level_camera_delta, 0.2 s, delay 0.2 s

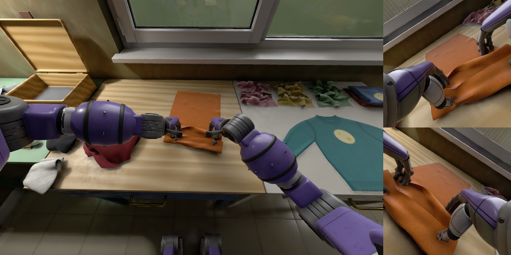R 97 494 330, -10 99 0, -4 0 100, 61, tips 15 9 124, 21 84 126, 4 84 125, -13 79 122. L -69 495 333, 10 99 -2, -16 0 -99, 35, tips 15 -25 124, 21 -74 125, 4 -76 125, -12 -70 122. Base. Head 0 53. Camera 1294, 0 79 61, 100 0 0

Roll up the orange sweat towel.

R500499500505500501498t500500500i500499500m500498500r500499500 L500500499506499498503t500503500i500499499m500501500r500500500 B500500500
